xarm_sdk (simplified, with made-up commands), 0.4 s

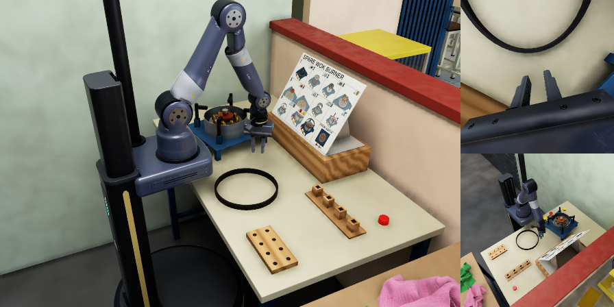R 389 -35 95, -1 0 -100, -77 63 1, 26. Base. Camera -359 -1253 965, 39 76 -53, 88 -47 -2
arm.set_servo_cartesian([389.2, -34.9, 95.4, 179.5, -0.5, -129.4])
arm.set_gripper_position(199)
base.move(0.0, 0.0, 0.0)

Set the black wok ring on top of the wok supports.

arm.set_servo_cartesian([385.0, -31.9, 97.9, 179.5, -0.5, -128.9])
base.move(-42.2, 22.2, 0.0)
